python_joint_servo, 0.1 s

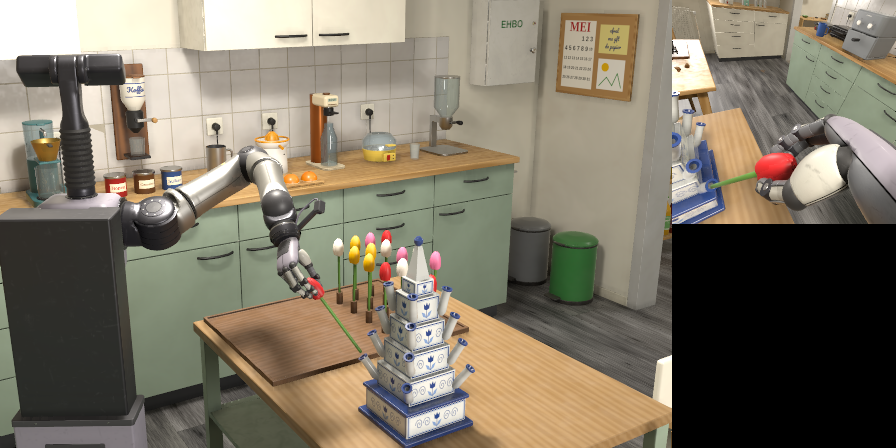R joints 118 42 -115 125 82 -37 39, -173 -521 266, -15 -58 -80, -93 37 -9, 25, tips 13 19 104, 20 56 105, 5 57 105, -8 35 50. Torso joints 823. Base. Camera -1630 -550 833, 96 -1 -28, -1 -100 -1
arm.servo_j([2.067, 0.738, -2.008, 2.175, 1.437, -0.645, 0.681])
arm.gripper.move(0.025)
arm.move_thumb(0.013, 0.019, 0.104)
arm.move_index(0.020, 0.056, 0.105)
arm.move_middle(0.005, 0.057, 0.105)
arm.move_ring(-0.008, 0.035, 0.050)
torso.move(0.823)
base.move(0.000, 0.000, 0.000)

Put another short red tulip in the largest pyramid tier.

arm.servo_j([2.089, 0.759, -2.019, 2.178, 1.463, -0.643, 0.669])
arm.gripper.move(0.010)
arm.move_thumb(0.013, 0.024, 0.104)
arm.move_index(0.019, 0.053, 0.105)
arm.move_middle(0.005, 0.055, 0.105)
